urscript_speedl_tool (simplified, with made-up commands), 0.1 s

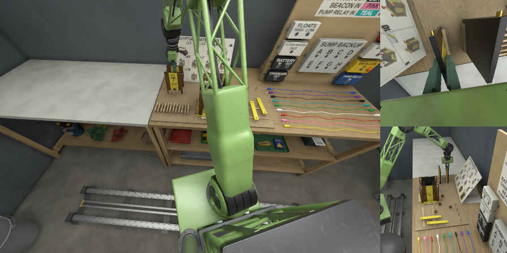R -102 473 821, 0 100 0, -7 0 -100, 12. Camera 599, 0 81 59, 100 0 0

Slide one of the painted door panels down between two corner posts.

speedl(in_tool([0.000, 0.000, 0.000, 0.00, 0.00, 0.00]), a=5)
rq_move(255)
